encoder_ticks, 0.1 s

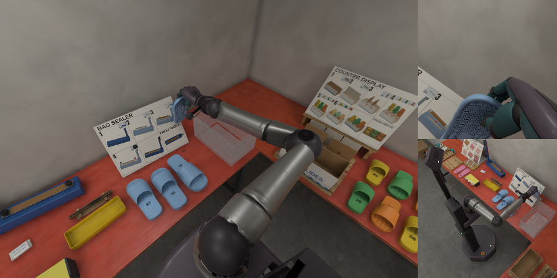R joints 86 84 81 91 32 -4 -115, 651 -311 1119, 67 0 -74, 74 0 67, 7, tips 11 34 123, 22 56 124, 3 56 124, -10 43 56, -22 42 51. Torso joints 802. Base. Head -42 48. Camera 1 98 1686, 50 -45 -74, -67 -74 0
3029,3002,2968,3084,2412,2001,735,7,11,34,123,22,56,124,3,56,124,-10,43,56,-22,42,51,802,0,0,2048,1571,2594

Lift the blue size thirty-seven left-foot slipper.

3001,2994,2953,3039,2417,2024,742,0,14,71,104,20,42,117,5,40,115,-10,43,56,-21,42,51,802,-10,6,2048,1571,2593
